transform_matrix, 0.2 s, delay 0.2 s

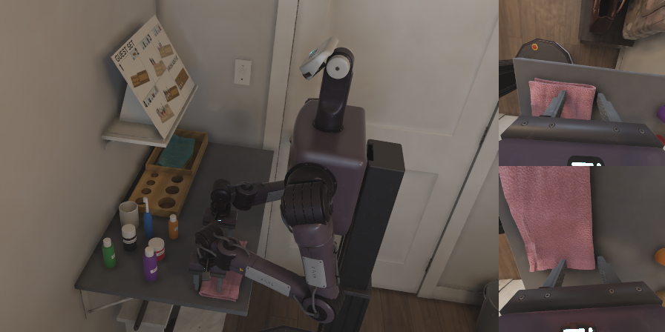R 344 -92 22, 0 0 -100, 100 9 1, 59. L 324 124 22, 0 0 -100, 100 9 0, 59. Base. Camera 93 1056 1160, 12 -81 -57, -98 -19 7
right matrix: -0.088 0.996 0.005 0.344 0.996 0.088 0.003 -0.092 0.003 0.005 -1.000 0.022; gripper: 0.059
left matrix: -0.092 0.996 -0.004 0.324 0.996 0.092 0.001 0.124 0.002 -0.004 -1.000 0.022; gripper: 0.059
base: 0.000 0.000 0.000

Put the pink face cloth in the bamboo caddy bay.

right matrix: -0.088 0.996 0.005 0.344 0.996 0.088 0.004 -0.092 0.003 0.005 -1.000 0.017
left matrix: -0.093 0.996 -0.003 0.324 0.996 0.093 0.001 0.124 0.001 -0.003 -1.000 0.017
